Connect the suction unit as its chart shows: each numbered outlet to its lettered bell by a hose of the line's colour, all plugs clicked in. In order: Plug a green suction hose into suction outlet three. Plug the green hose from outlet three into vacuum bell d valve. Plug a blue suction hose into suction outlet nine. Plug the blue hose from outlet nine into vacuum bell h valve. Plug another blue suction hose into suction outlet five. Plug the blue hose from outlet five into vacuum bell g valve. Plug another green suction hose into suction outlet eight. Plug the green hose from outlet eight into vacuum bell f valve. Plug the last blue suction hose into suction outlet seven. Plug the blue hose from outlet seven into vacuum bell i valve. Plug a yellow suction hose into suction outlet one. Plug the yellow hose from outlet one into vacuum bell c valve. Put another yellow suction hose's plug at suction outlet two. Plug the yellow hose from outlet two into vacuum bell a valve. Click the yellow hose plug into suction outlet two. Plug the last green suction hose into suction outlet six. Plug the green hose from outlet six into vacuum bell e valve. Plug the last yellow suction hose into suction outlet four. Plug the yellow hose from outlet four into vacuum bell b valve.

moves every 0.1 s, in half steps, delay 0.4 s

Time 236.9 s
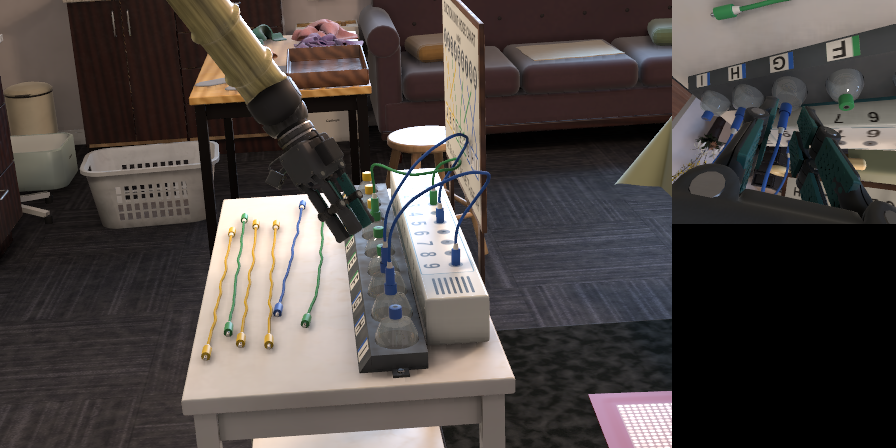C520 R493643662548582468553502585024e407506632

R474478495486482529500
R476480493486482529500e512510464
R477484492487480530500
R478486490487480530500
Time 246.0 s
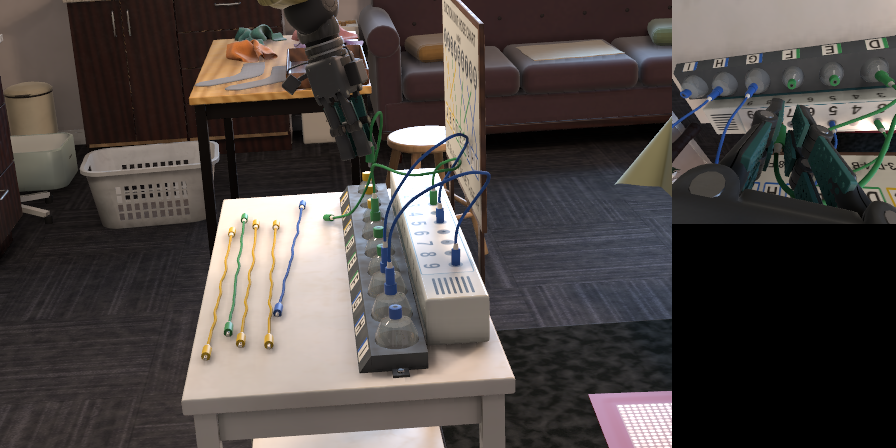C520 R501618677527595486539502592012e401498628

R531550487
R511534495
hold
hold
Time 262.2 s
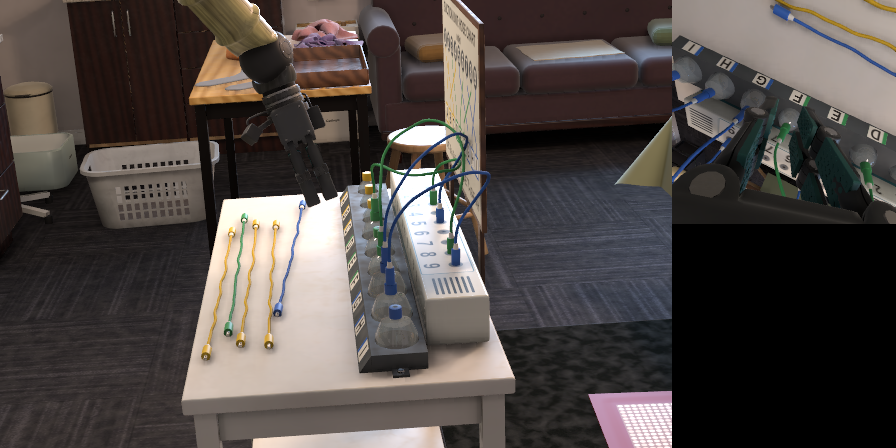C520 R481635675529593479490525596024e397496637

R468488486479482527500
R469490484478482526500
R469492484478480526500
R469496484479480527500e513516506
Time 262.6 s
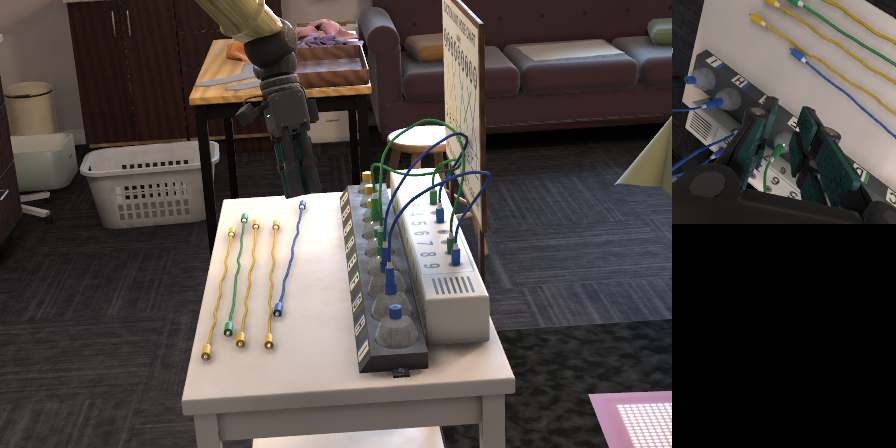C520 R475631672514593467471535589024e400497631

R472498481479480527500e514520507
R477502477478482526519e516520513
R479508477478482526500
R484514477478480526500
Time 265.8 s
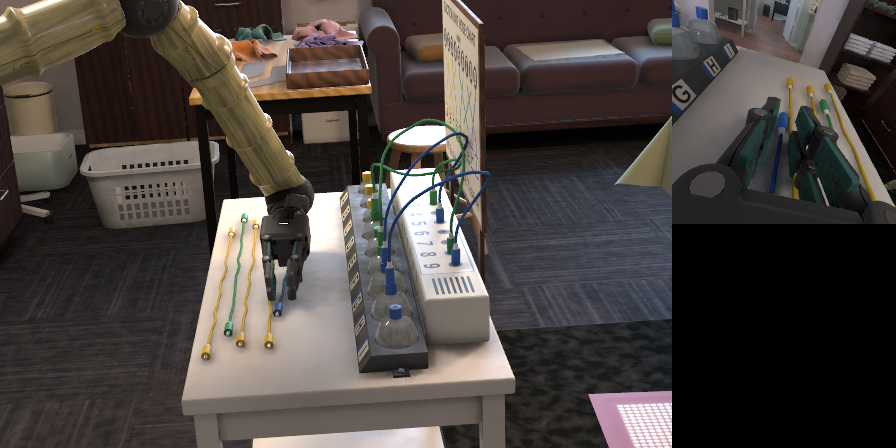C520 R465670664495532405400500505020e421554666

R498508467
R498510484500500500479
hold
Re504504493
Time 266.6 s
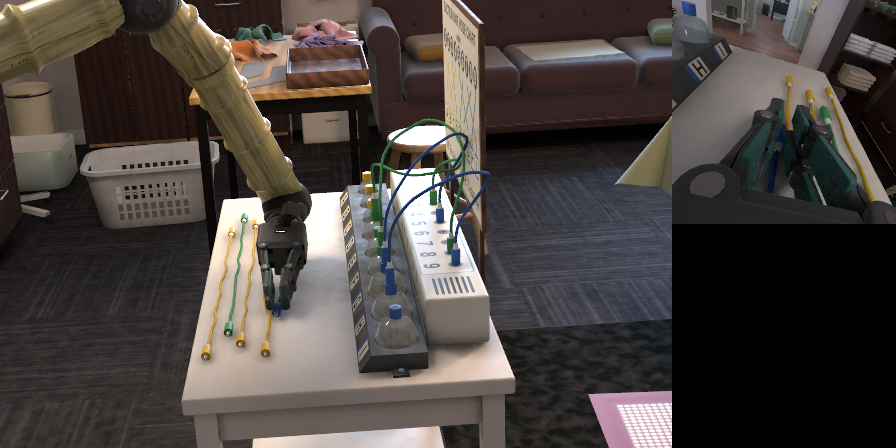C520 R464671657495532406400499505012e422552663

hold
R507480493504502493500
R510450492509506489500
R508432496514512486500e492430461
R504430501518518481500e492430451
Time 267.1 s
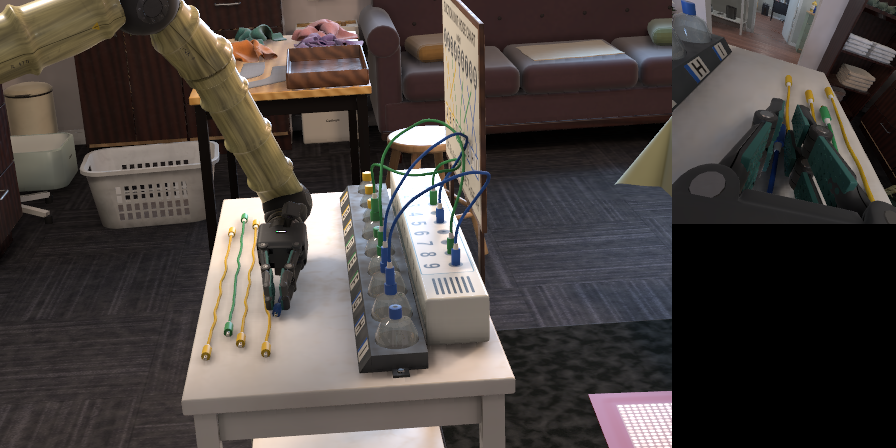C520 R464671657494532405400499506012e422553662

R507434500522522478500
R511438498522524478500
R512438501522522478500
R513438502522522478500e486440445
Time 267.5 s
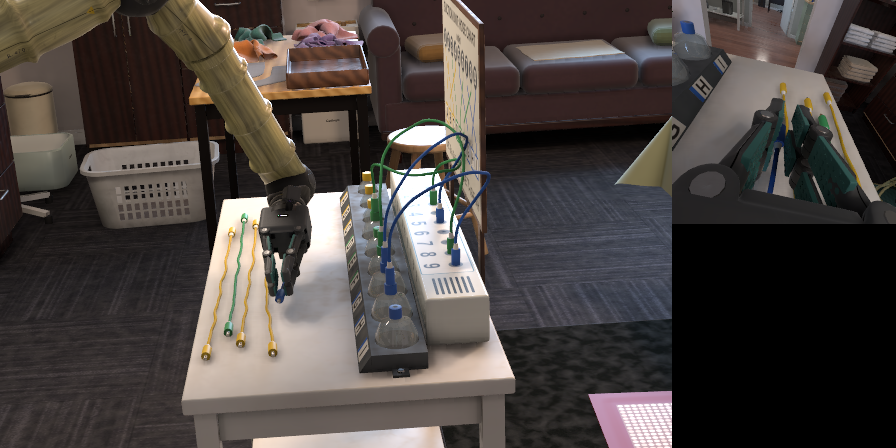C520 R465663656493538408401506510012e421543658

R517440504522522478500e486444442
R519442503522522478500
R524446504522520478500
R527446506522520478500
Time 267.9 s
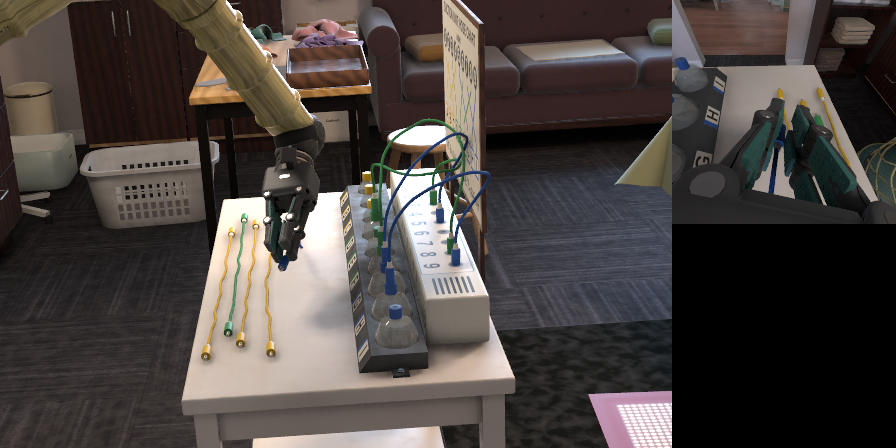C520 R467649656486554417406519528012e418528647

R533452508522522478500
R539460509524522478500
R545470511522520478500e497486457
R549478513522520478500
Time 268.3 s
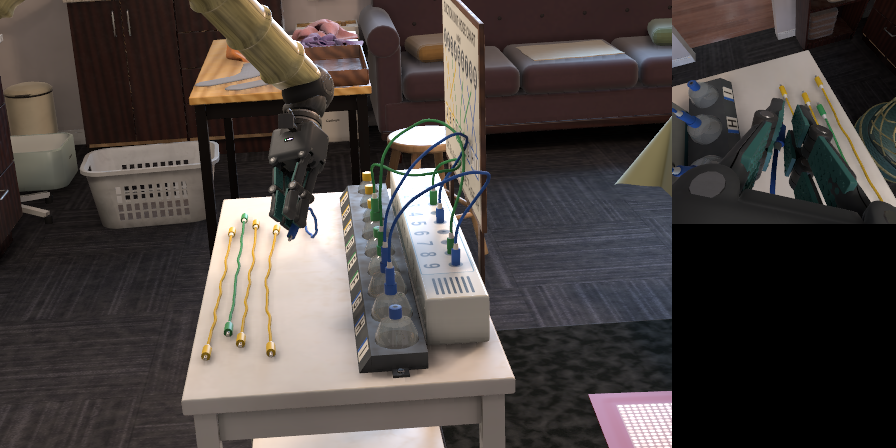C520 R471638657484568428414527544012e414517636

R552486516522520478500
R554488517523520477500
R552490516523522477500
R554492517523522477500
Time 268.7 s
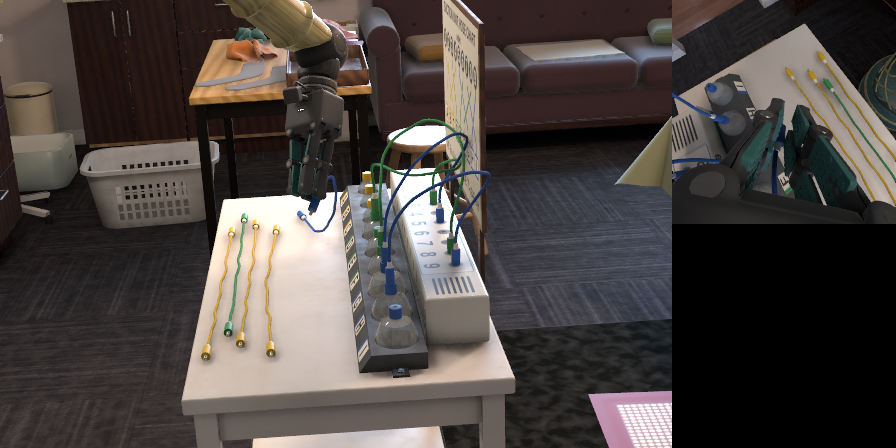C520 R480627659487582445430532564012e412511627

R554496517523520477500e507506476
R555498518523520477500e507506476
R555500518523520477500e506506480
R555500518523520477500e506506484
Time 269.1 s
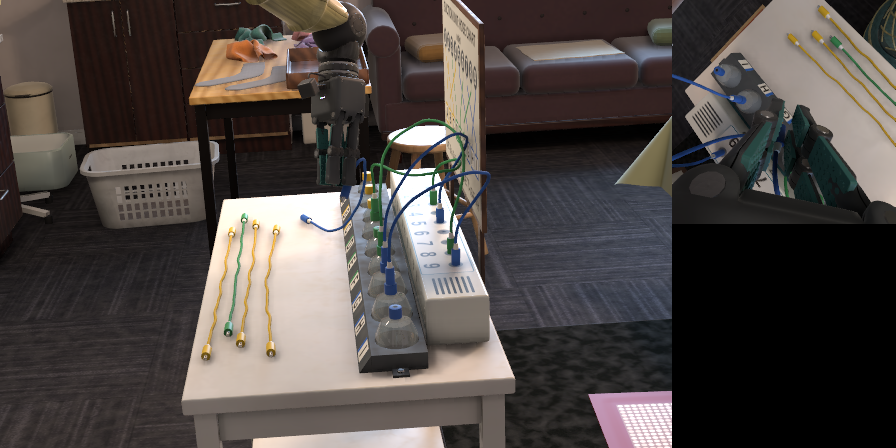C520 R491625662494592461446530579012e413511622

R553504518523520477500e505506489
R554508519523522477500e506508492
R555510518523522477500e509512494
R554514519521520476500e509512497
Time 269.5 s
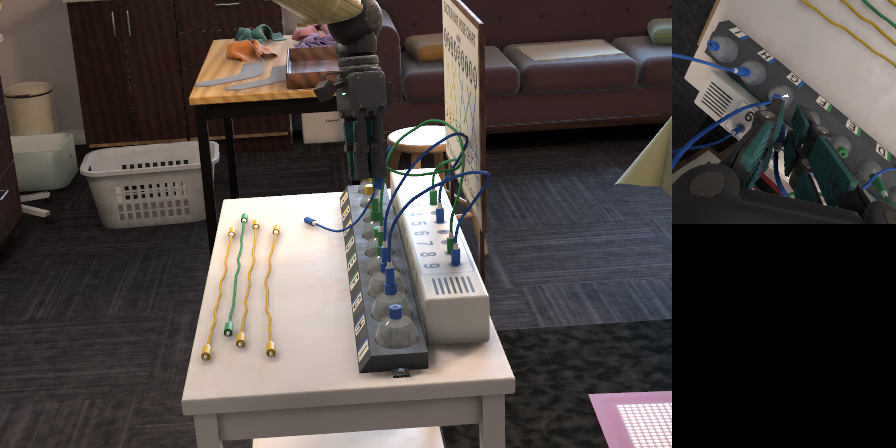C520 R504624666505597477464523590012e414512618

R553522518521520476500e509514501
R548530518522518478500
R536546514514512486500
R522554507
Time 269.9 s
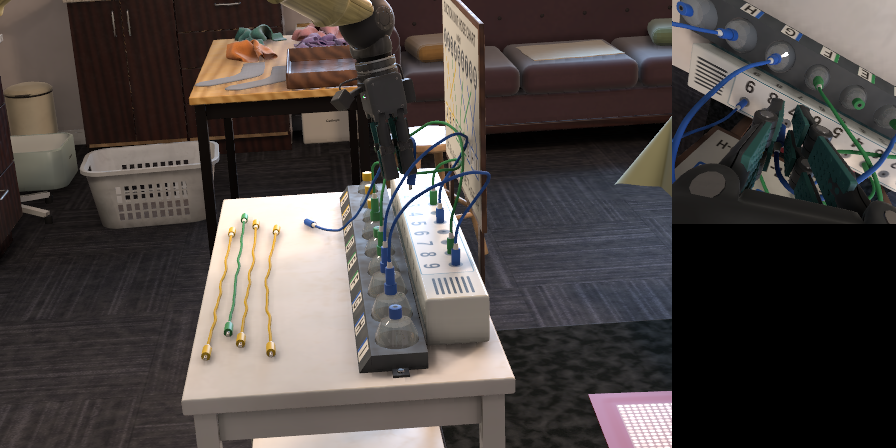C520 R516625670518598491483512598012e416515616

R509538504
hold
hold
hold
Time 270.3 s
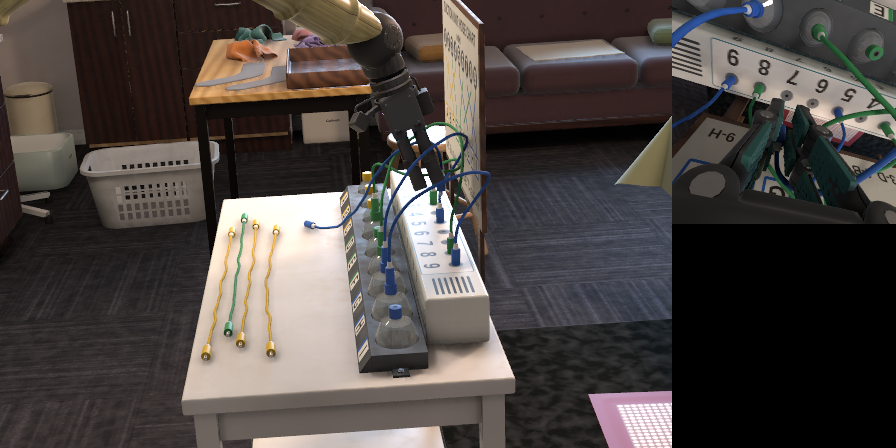C520 R526632674531595501497500600012e418519618

hold
hold
R499534502499500497500
R498562503
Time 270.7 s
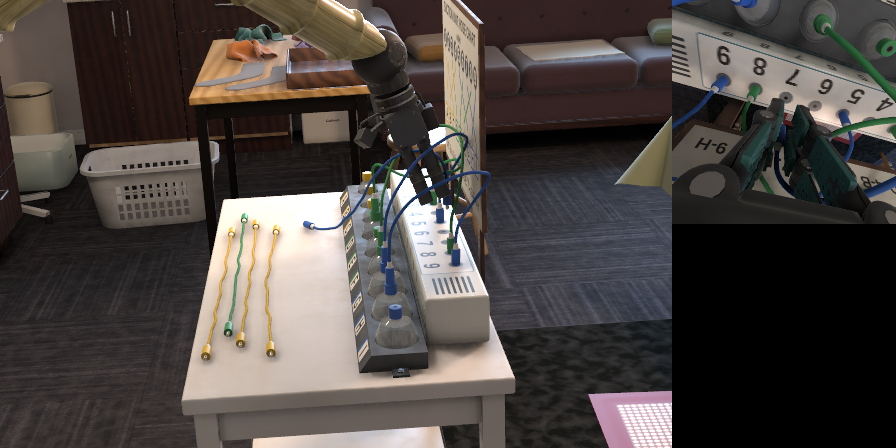C520 R527636674532595501497500600012e420522619

R499566504499500497500
R502546501
R497526498
R497516498
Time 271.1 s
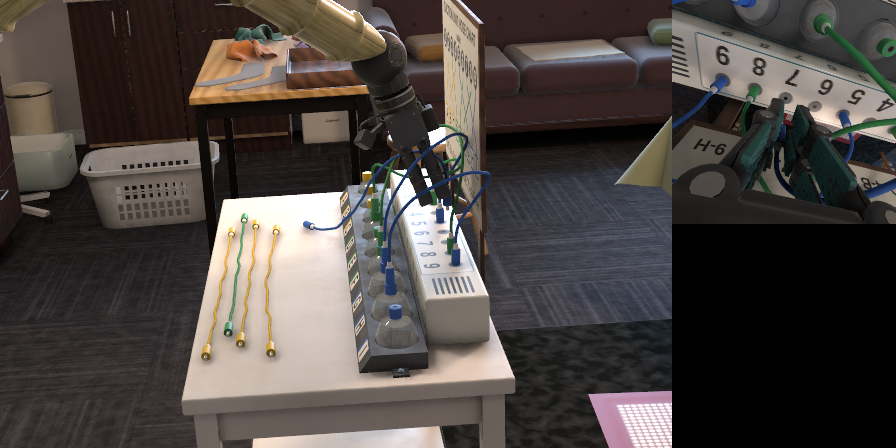C520 R527639674533594501497500600012e420523620

R499516502e506512494
R502520501e507514497
R500526500
R500530500
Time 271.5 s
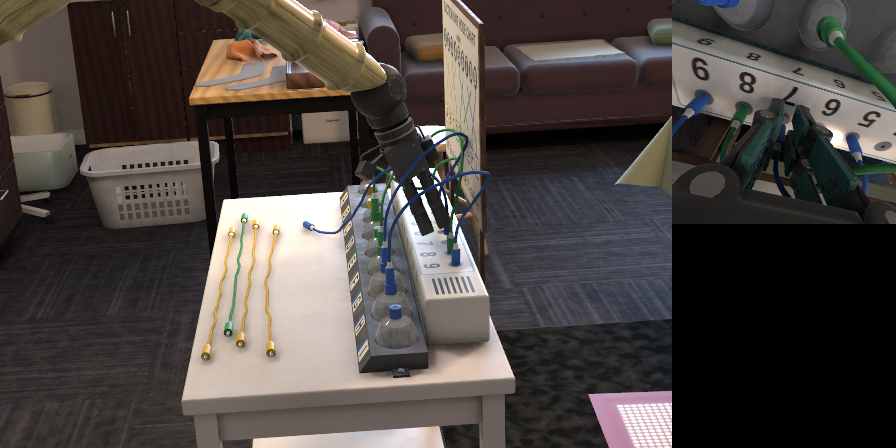C520 R527650674534594501497500600012e423528623

R500534500
R500532500
hold
R500526500
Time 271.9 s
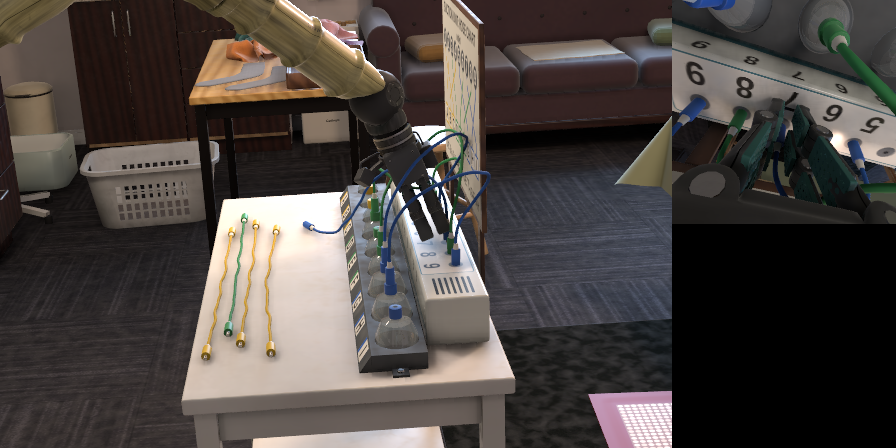C520 R527652674535594501497500600012e423529624

R500514500
R500502500
R500500500
hold
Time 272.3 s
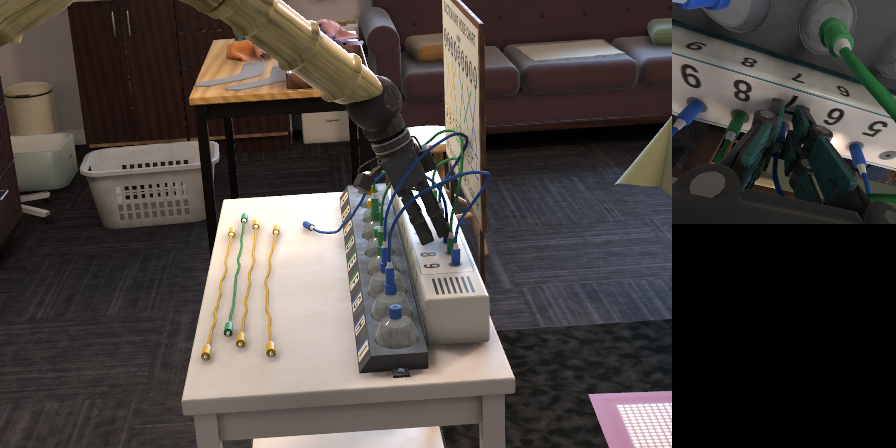C520 R527654674537593501497500600012e423529625

hold
R499502502500500500512
hold
hold
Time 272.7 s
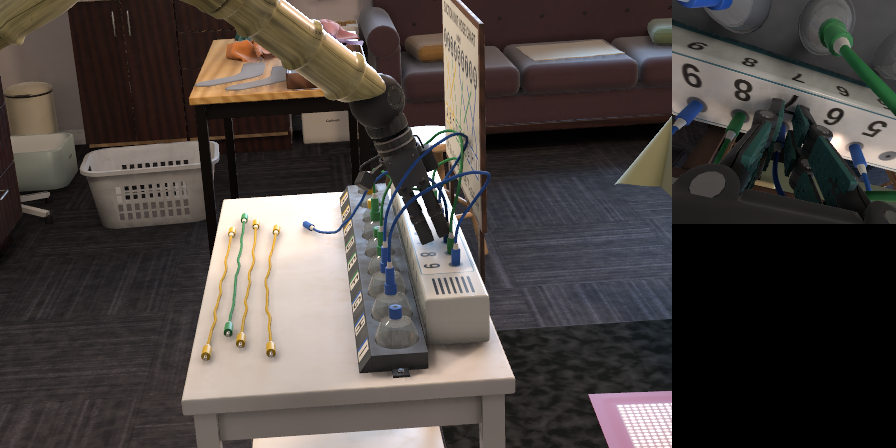C520 R527654674534594501497500600012e423529624

R500498500
hold
hold
R493480500
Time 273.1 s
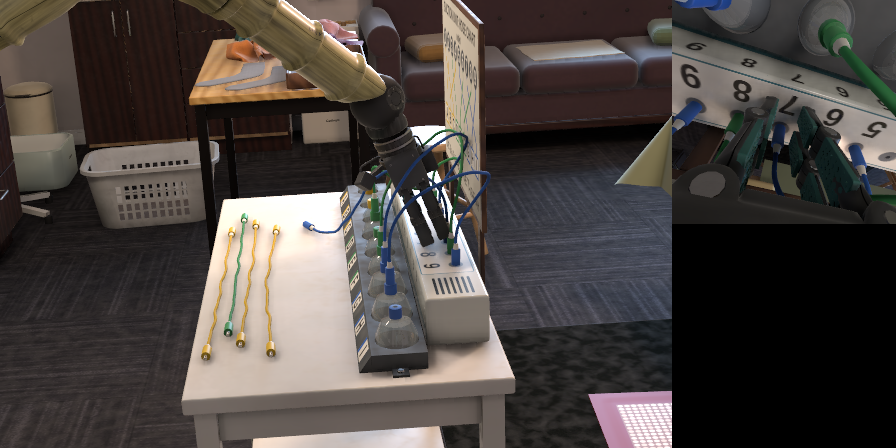C520 R527654674534594501497500600024e424530624

R481448499
R468416501e468438479
R458402501
R453406505503504507500
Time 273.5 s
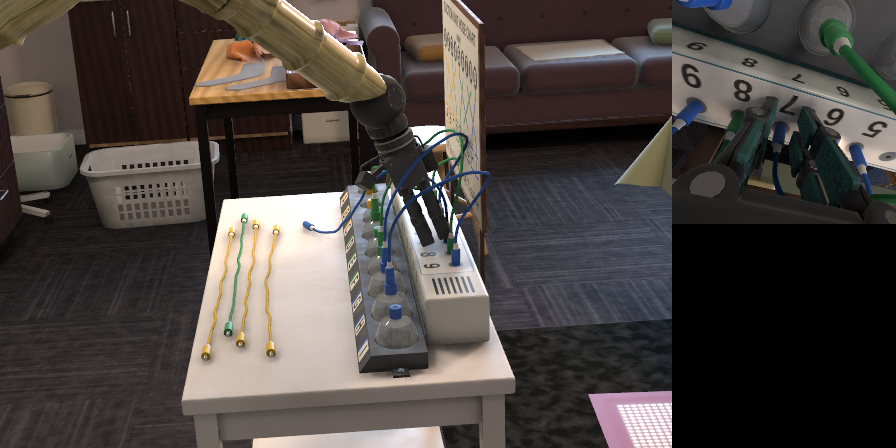C520 R527654674534594501497500600024e424530624

R446418517509512516500
R441436531513518523500
R434456545514520529500
R433474557514522529500e499498487
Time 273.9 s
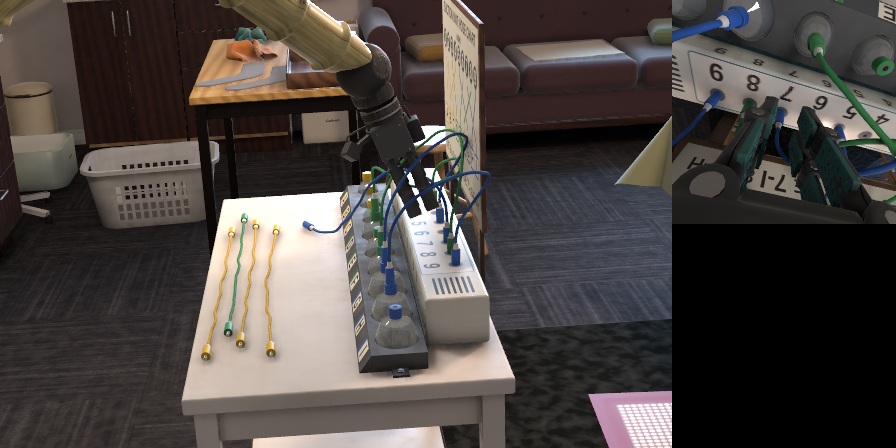C520 R521638674535594501497500600024e417517620

R433486561514522529500
R435492562516522530500
R436496563517522528500
R438500564517524528520
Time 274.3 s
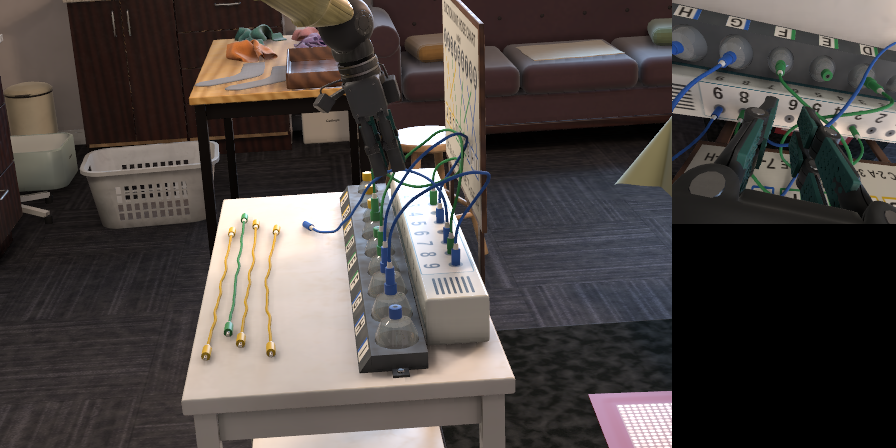C520 R509624680521598506509492599024e412509615

R440504565516524530500
R443508570518522531500e521528497
R450512572519522529500e524534497
R456516574517522528500e525538502
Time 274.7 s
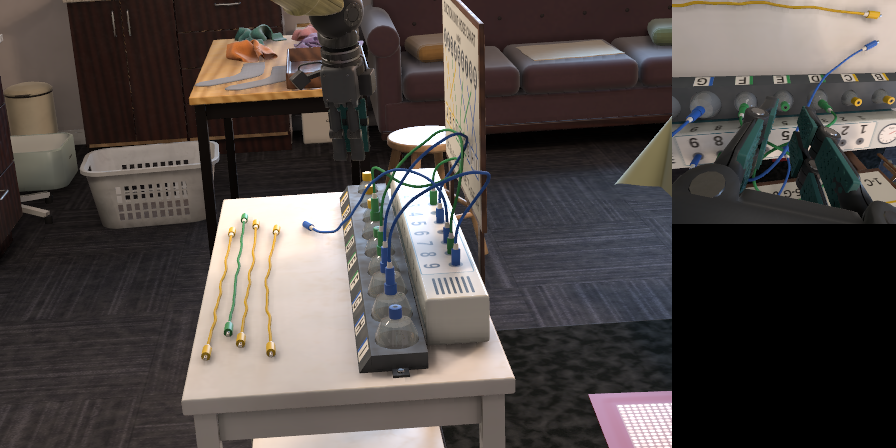C520 R496622692505599514526485596024e412509615

R459520576517522528500
R467524579517522528500
R474532582517524528500
R483536583519524529500
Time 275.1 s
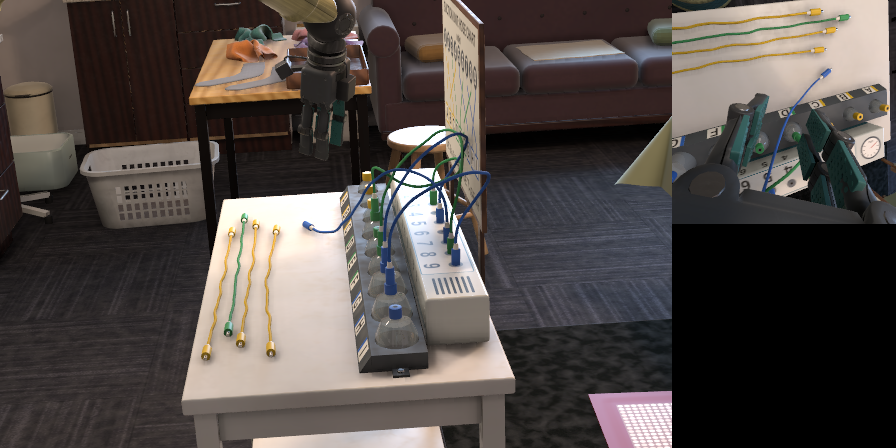C520 R483623708487595528548481586044e415514616

R490540580519522529500
R493548575517522528500
R494556570517524528500
R496566560518524527500
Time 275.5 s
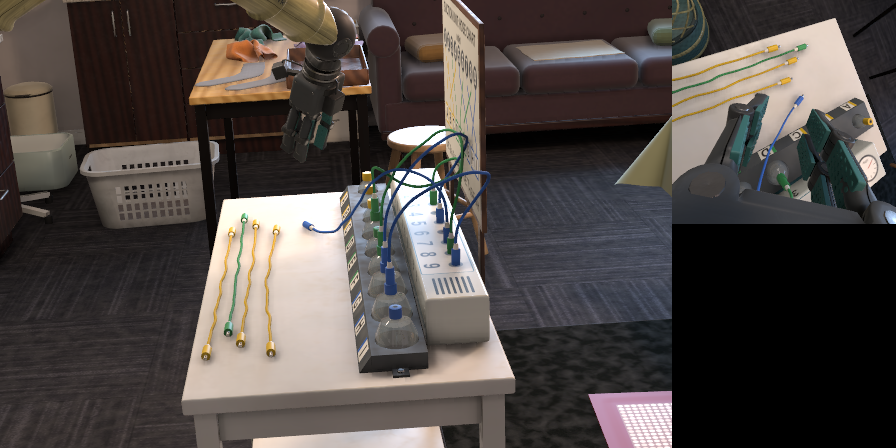C520 R475628725474587542565483574044e421523619

R501578546518524527500e536604493
R500580529515522524500e532600485
R501578513514518519500
R499556504509510511500
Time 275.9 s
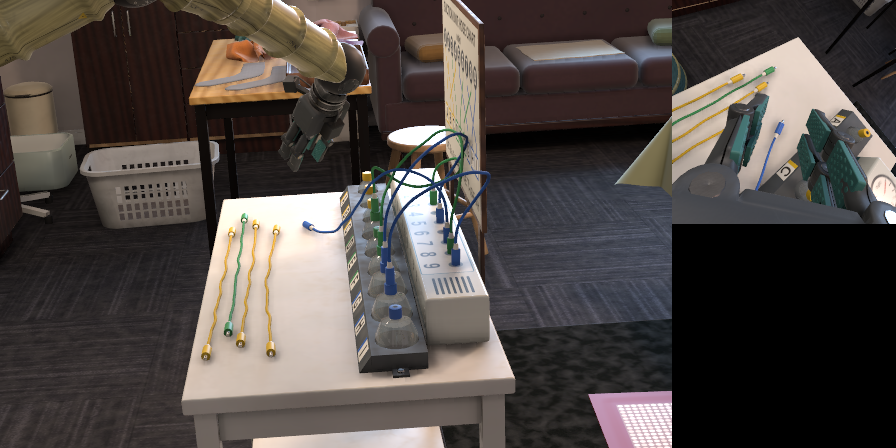C520 R473638741465574557579491561044e428539625

R500528500
R500504500502502501500
R500500500
hold
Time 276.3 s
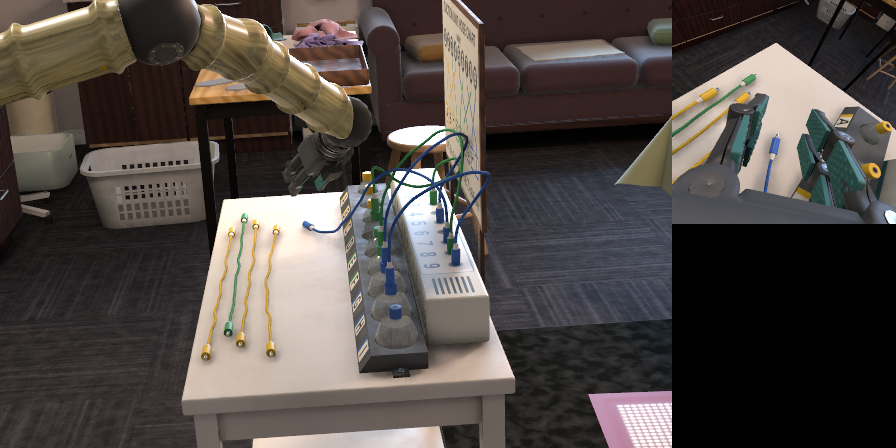C520 R474654748463561570588499547044e434559623

R500518507500500500479
R498544518501498498500
R497558519
R498552513
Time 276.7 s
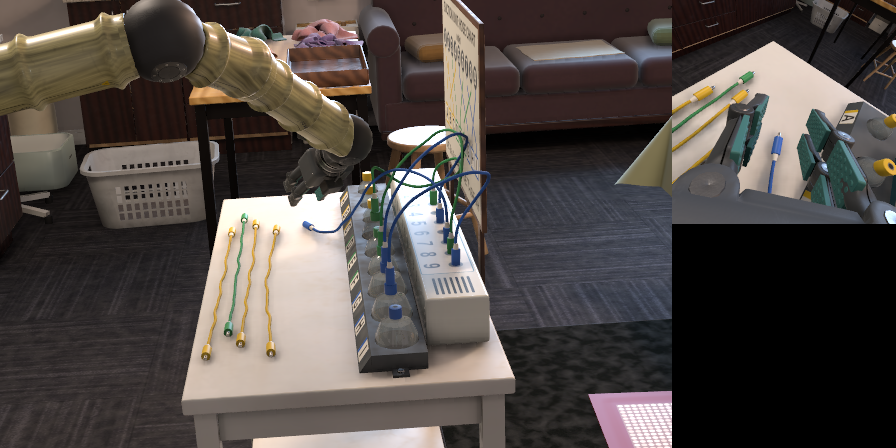C520 R474657749463559572589501546044e435562622

R498538506498500499500
R499526502
R500518500
R500512500
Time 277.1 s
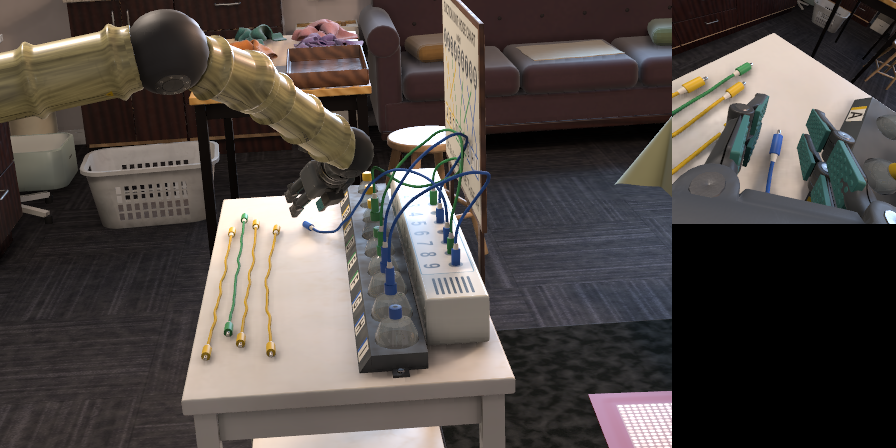C520 R473665751462559572588500547044e436568626

R500508500
R499508502500500500500
R499508502500500500490
R499508502500500500490
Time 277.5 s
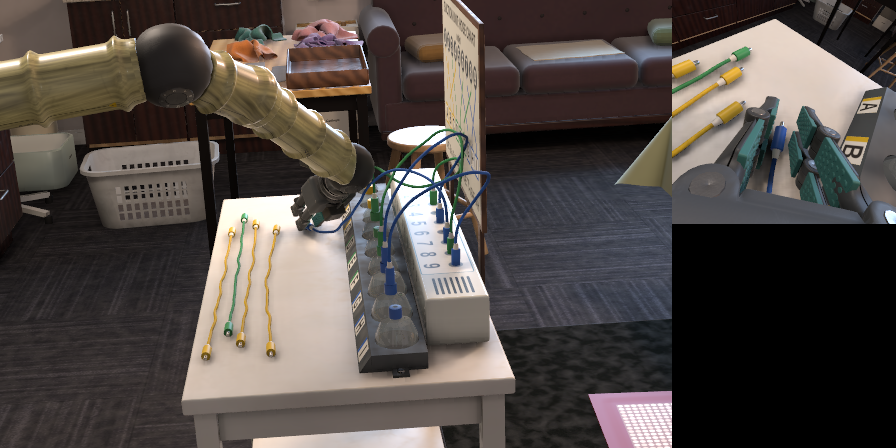C520 R474671752462559571588500547023e436573628

R499508502500500500480
hold
hold
hold
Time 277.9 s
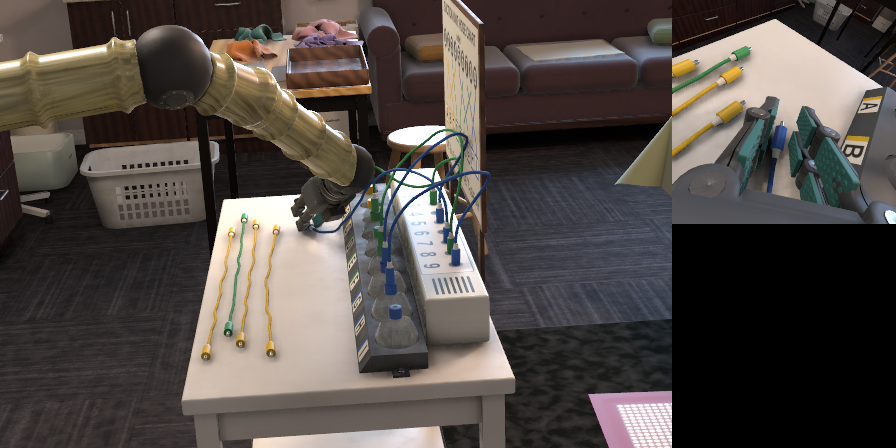C520 R473671752462559572588500547020e436573628

hold
hold
hold
hold
R499476480499496494500
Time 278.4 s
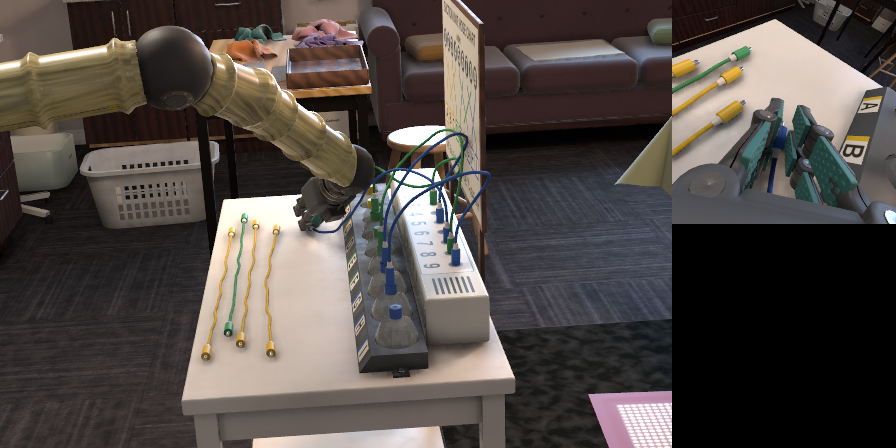C520 R474671752462558572588500547013e436573628

R498444460498492489500
R499416444496486481500
R495412439493480474500e484404458
R498414434492476473500e479406455
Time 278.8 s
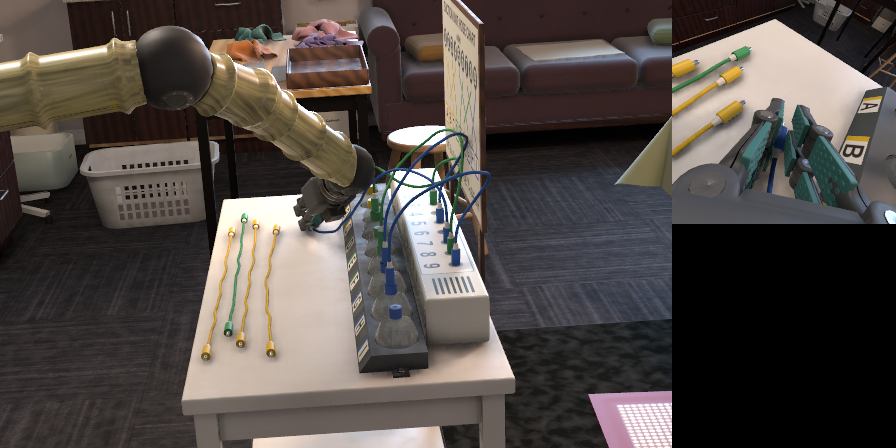C520 R474671752462558572588500547012e436573628

R498422427492476473500
R499428415492476473500
R496436408493476471500
R497448404491476470500
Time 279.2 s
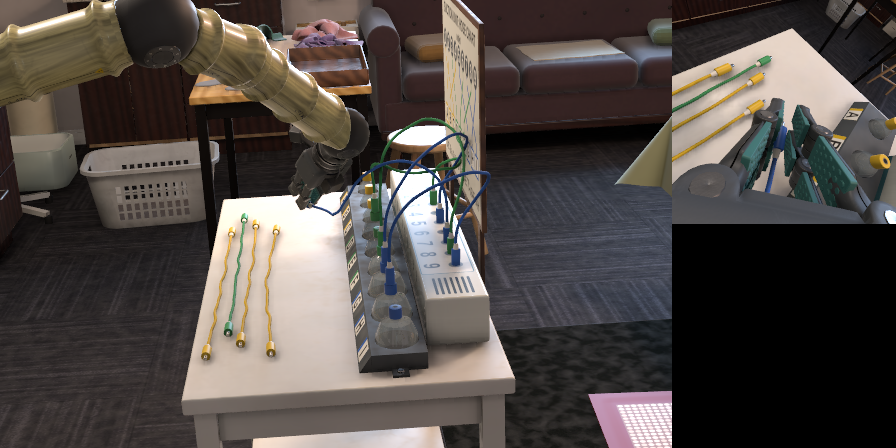C520 R473654740465567566582488557012e434557619

R499458401490476472500
R499468396492476473500e467446435
R499478393492476473500e467454427
R498488391493476471500
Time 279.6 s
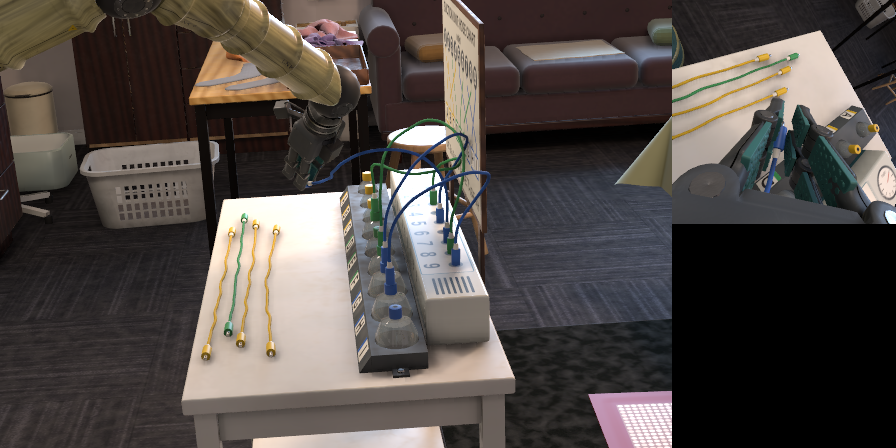C520 R473640721470577557567474570012e428538607

R498492391493476471500
R498496391490476472500
R499496389490476472500e459468432
R499498389492478473500e458474426
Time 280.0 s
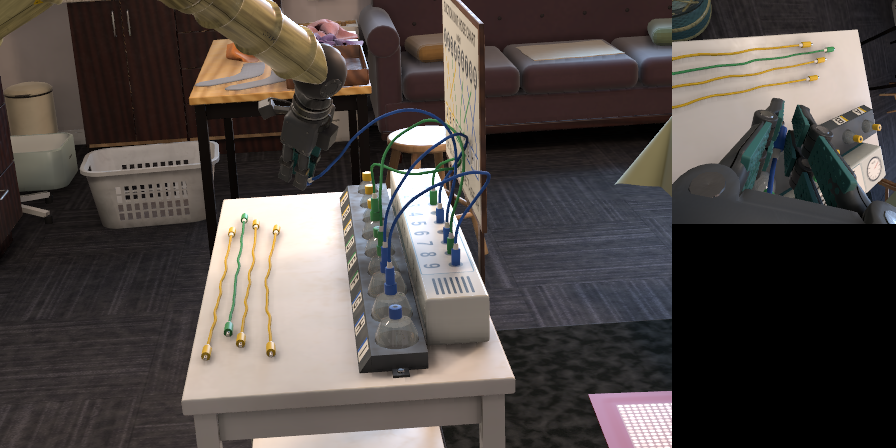C520 R472634698479585548547466581012e420525592

R501498390492478473500e455476427
R500498392493478471500e454478428
R500498392493478471500e450482428
R500496392492478473500e450486428
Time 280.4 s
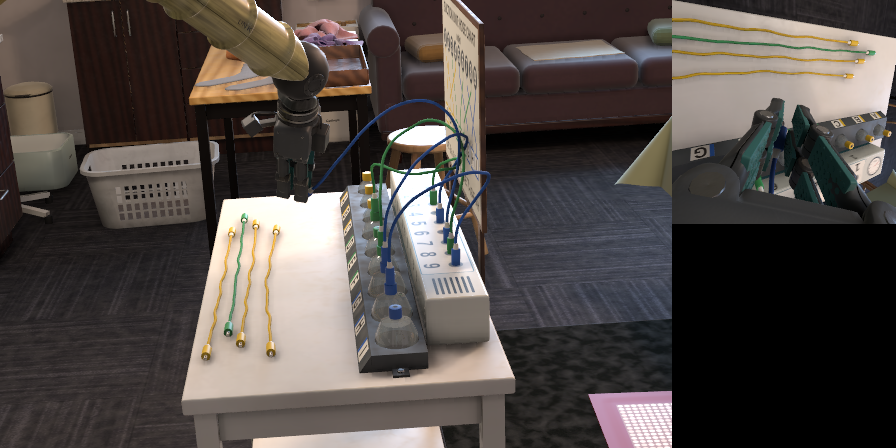C520 R472634678489590541527463589012e412518577

R501498390490478472500e448490427
R501498390490478472500
R501500390492478473500
R503498391492478473500
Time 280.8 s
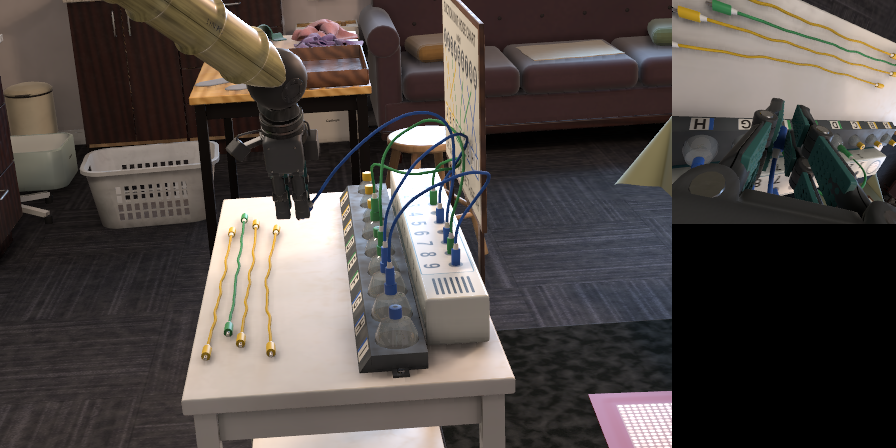C520 R473633651504593536502464593012e402514560

R504498392493478471500e438514420
R507498392493478471500e437524417
R512500392492478473500e441532420
R527500398492478473500e449542425
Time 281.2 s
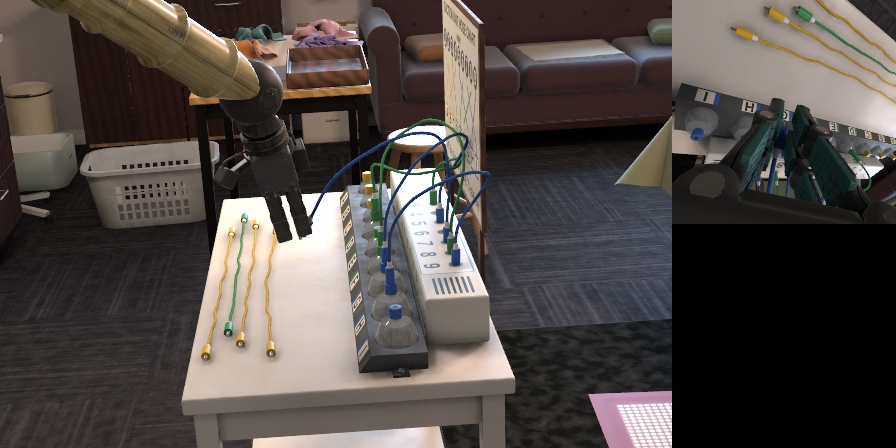C520 R473633627517593533479471593012e390513543

R545502415493480471500e464550438
R569502457493480471500
R589504504492480473500
R593508540493484478500
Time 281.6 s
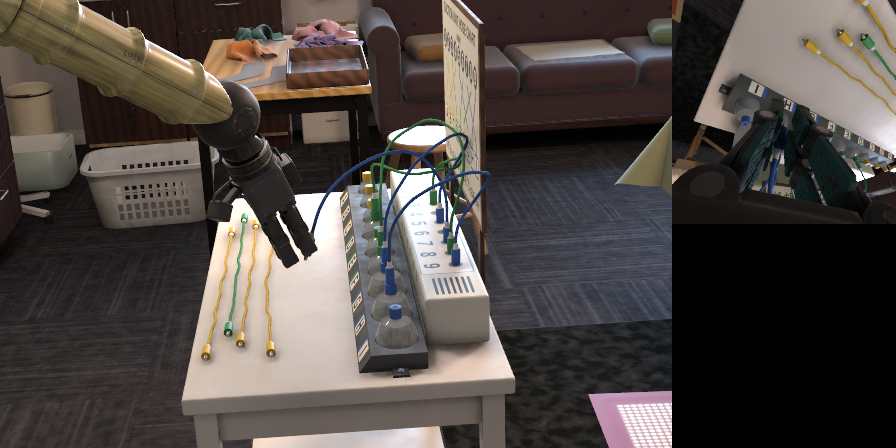C520 R475632604531589533459482589012e376519525

R584512558497490483500e572512550
R561520553498494489500
R542530538
R523522520
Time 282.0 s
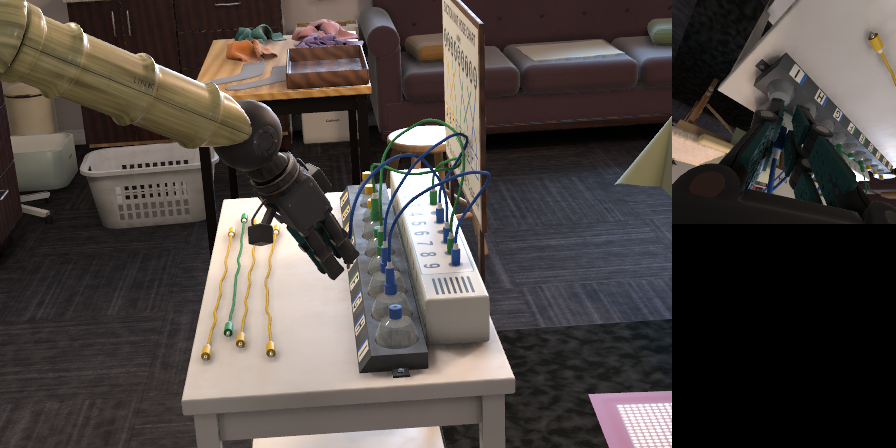C520 R492634597543584534443496582012e376528519

R509510504
hold
hold
hold
